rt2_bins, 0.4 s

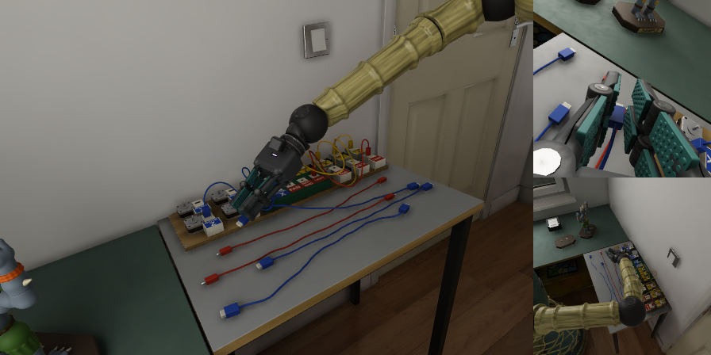R 683 147 830, -10 86 -50, 98 18 11, 16. Base. Camera 182 390 1174, 76 -46 -46, -56 -82 -11

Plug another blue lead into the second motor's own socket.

0 148 123 151 93 104 173 255 128 128 128
